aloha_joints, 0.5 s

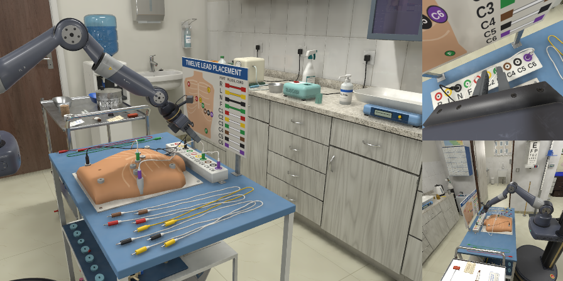R joints 13 68 57 -4 15 -1, 765 -172 127, 61 -17 -77, -18 -98 7, 21. Torso joints 578. Base. Camera 103 -1300 563, 51 79 -32, 84 -55 -1
[0.234, 1.183, 1.003, -0.070, 0.268, -0.018, 0.19, 0.578, 0.000, 0.000, 0.000]

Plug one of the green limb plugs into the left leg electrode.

[0.166, 1.022, 1.136, -0.281, 0.295, -0.142, 0.19, 0.577, 0.000, 0.000, 0.000]
